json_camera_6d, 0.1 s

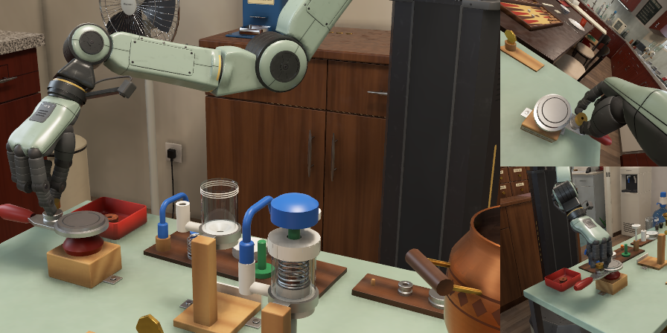R -324 54 1208, 0 95 32, -55 27 -79, 1, tips 7 42 149, 34 72 151, 9 52 85, -14 49 76. Camera 563, 0 -95 -33
{"arm": {"position": [-0.324, 0.054, 1.208], "rotation": [0.833, 0.173, -0.526, -0.554, 0.269, -0.788], "gripper": 0.001, "thumb": [0.007, 0.042, 0.149], "index": [0.034, 0.072, 0.151], "middle": [0.009, 0.052, 0.085], "ring": [-0.014, 0.049, 0.076]}}

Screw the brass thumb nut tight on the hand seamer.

{"arm": {"position": [-0.324, 0.054, 1.208], "rotation": [0.832, 0.174, -0.526, -0.554, 0.270, -0.788], "gripper": 0.000, "thumb": [0.019, 0.050, 0.146], "index": [0.027, 0.062, 0.146], "middle": [0.009, 0.052, 0.086], "ring": [-0.014, 0.049, 0.076]}}
